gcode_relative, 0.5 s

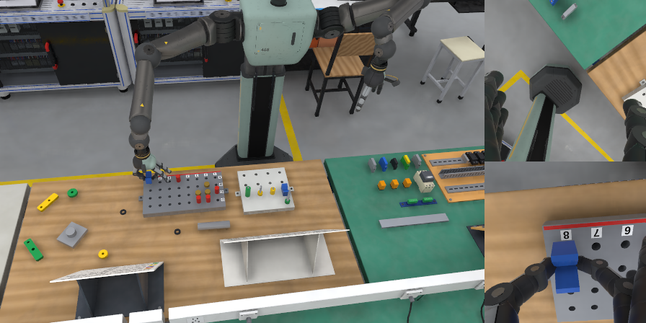R 508 -591 71, 0 0 -100, -1 100 0, 17, tips 0 -18 144, 23 88 141, 0 17 146, -23 78 145. L 405 327 355, 0 0 -100, 72 -69 0, 126, tips 0 76 145, 23 -74 147, 0 -74 147, -23 -74 147. Base. Camera 1535 -375 1379, -63 11 -77, 13 99 4

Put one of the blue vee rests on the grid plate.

T1 G91 G1 X-0.7 Y2.9 Z-3.0 A1.1 B0.4 C-0.5 S3.1
